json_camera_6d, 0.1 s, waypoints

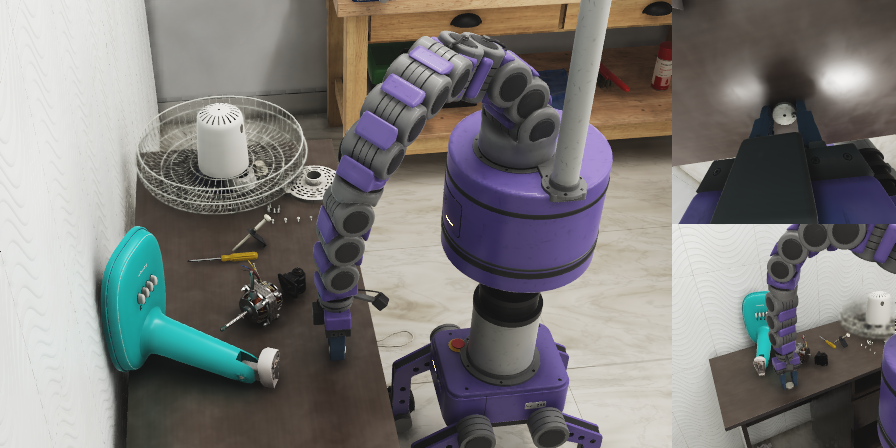R 0 247 2060, 0 78 63, -10 -62 78, 35. Base. Camera 1500, 0 -78 -63
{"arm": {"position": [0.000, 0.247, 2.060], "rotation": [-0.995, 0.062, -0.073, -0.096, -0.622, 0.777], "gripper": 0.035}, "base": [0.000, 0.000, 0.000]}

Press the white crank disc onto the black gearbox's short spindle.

{"arm": {"position": [0.001, 0.248, 2.060], "rotation": [-0.995, 0.066, -0.081, -0.105, -0.625, 0.773], "gripper": 0.000}, "base": [0.000, 0.000, 0.000]}
